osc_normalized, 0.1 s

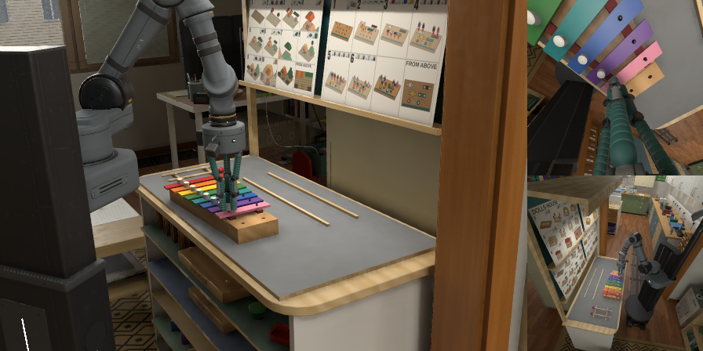R 318 -201 85, -1 -1 -100, 82 -57 0, 13. Base. Camera -839 -883 586, 85 43 -31, 44 -90 -4

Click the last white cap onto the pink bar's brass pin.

[-0.002, -0.001, -0.015, 0.000, 0.000, 0.000, 0.88, 0.000, 0.000, 0.000]
